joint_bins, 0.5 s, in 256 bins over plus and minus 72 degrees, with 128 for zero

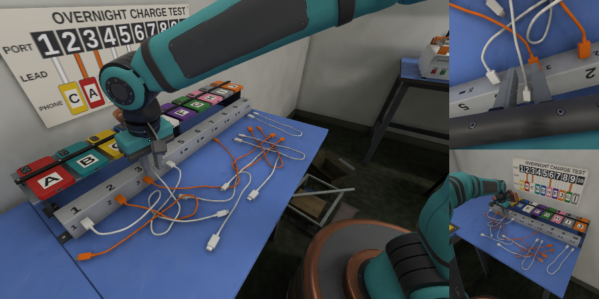R joints 11 8 105 -5 59 31, 727 -140 73, 11 -9 -99, 63 77 0, 20. Camera 526 227 403, 4 -80 -59, -100 -4 -2

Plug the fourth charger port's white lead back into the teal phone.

131 133 122 128 129 125 46
